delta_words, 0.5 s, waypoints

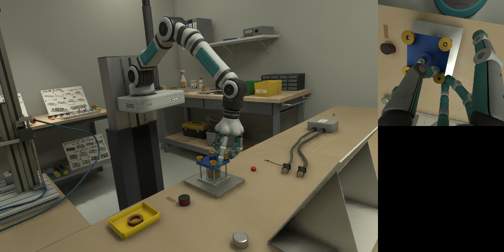R 113 349 881, -17 99 2, 98 17 -4, 20, tips 0 -19 147, 95 -31 142, 10 12 145, -2 19 146, -99 -32 140. Camera 465, -2 25 97, 100 8 0

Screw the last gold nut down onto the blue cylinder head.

R near 3 tipnear 11 cw 58 tipleft 1 close 20t500510495i495502502m497497498r496488497l508503505
